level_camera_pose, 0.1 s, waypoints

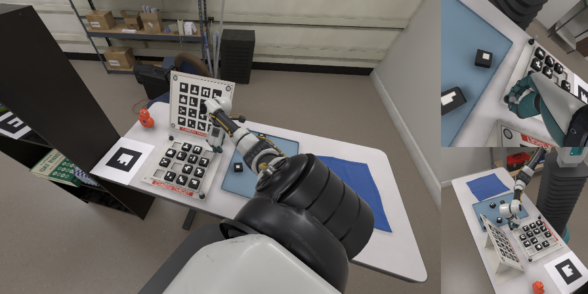R 1 681 543, 12 96 25, -38 28 -88, 8, tips 14 36 124, 24 59 126, 7 59 125, -10 40 63, -21 39 57. Base. Head -50 51. Camera 732, 0 78 62, 100 0 0
R500670386512596525462528412008t500500500i500500500m500500500r500500500l500500500 B500500500 E500500

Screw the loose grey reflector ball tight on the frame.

R500670385525596512413528459000t505521492i497488495m499491496r500500496l501501497 B501500500 E497501
